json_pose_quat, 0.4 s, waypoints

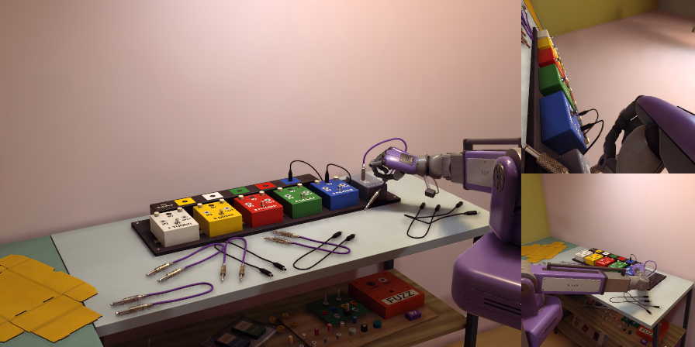R 641 -364 97, 80 -7 -60, 54 53 65, 0, tips 17 43 102, 20 52 102, 6 34 82, -8 30 75, -17 31 66. Base. Camera -338 1301 797, 61 -72 -34, -77 -64 -2
{"arm": {"position": [0.641, -0.364, 0.097], "rotation": [0.405, 0.445, 0.776, 0.188], "gripper": 0.000, "thumb": [0.017, 0.043, 0.102], "index": [0.020, 0.052, 0.102], "middle": [0.006, 0.034, 0.082], "ring": [-0.008, 0.030, 0.075], "little": [-0.017, 0.031, 0.066]}, "base": [0.000, 0.000, 0.000]}

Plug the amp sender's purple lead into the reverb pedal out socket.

{"arm": {"position": [0.638, -0.372, 0.100], "rotation": [0.427, 0.457, 0.765, 0.154], "thumb": [0.017, 0.031, 0.103], "index": [0.018, 0.067, 0.104], "middle": [0.006, 0.036, 0.086], "ring": [-0.008, 0.030, 0.076], "little": [-0.018, 0.032, 0.067]}}
